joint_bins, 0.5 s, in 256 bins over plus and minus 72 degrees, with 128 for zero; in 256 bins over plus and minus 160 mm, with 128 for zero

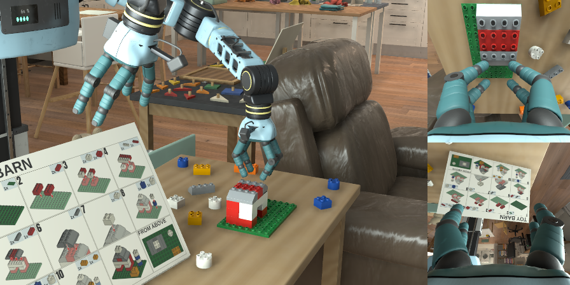R joints 106 24 -116 52 121 -107 108, 531 -235 381, -39 -4 -92, 10 -99 0, 112, tips 19 -66 131, 19 66 131, -19 66 131, -19 -66 131. L joints 60 42 -82 72 72 -72 37, 526 273 108, 0 0 -100, -100 -10 0, 31, tips 19 23 131, 19 -24 132, -19 -24 131, -19 23 131. Torso joints 792. Base. Camera 1178 -987 626, -50 81 -30, 85 52 1

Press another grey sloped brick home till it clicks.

128 128 128 128 128 128 128 255 128 128 128 128 128 128 128 128 128 128 128 128 128 128 128 128 128 128 128 8 128 127 127 128 131 127 128 131 127 128 126 127 128 128 128 128
